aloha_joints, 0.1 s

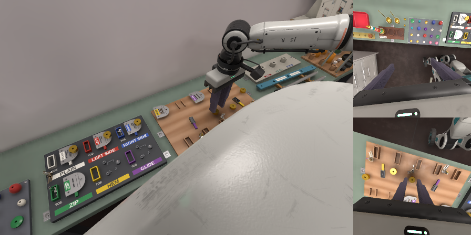R joints 72 91 -86 117 -97 77 -148, 336 -440 41, 0 -1 -100, 10 100 -1, 33. L joints -1 120 14 105 122 -94 20, 357 421 304, 0 0 -100, 0 -100 0, 128. Torso joints 358. Base. Head -42 52. Camera 126 -50 509, 46 -41 -79, -67 -74 0
[-0.009, 2.091, 0.252, 1.831, 2.136, -1.642, 0.353, 1.00, 1.259, 1.586, -1.507, 2.039, -1.688, 1.347, -2.578, 0.26, 0.358, 0.000, 0.000, 0.000, -0.735, 0.909]

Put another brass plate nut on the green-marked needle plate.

[-0.009, 2.092, 0.252, 1.831, 2.136, -1.642, 0.353, 1.00, 1.249, 1.579, -1.513, 2.025, -1.686, 1.337, -2.576, 0.26, 0.358, 0.000, 0.000, 0.000, -0.735, 0.909]
